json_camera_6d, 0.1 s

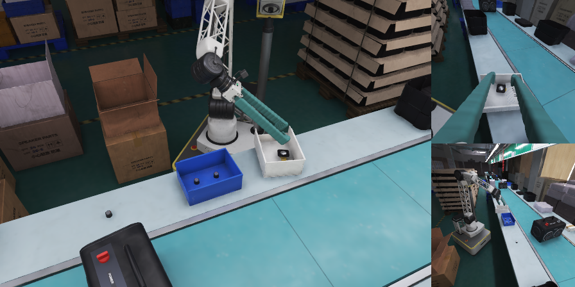R 273 -50 1281, 74 54 40, -8 66 -75, 65. Camera 972, -1 -74 -67
{"arm": {"position": [0.273, -0.050, 1.281], "rotation": [0.665, -0.523, -0.533, -0.076, 0.662, -0.745], "gripper": 0.065}}

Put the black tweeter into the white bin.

{"arm": {"position": [0.260, -0.088, 1.245], "rotation": [0.656, -0.526, -0.541, -0.076, 0.668, -0.740], "gripper": 0.080}}
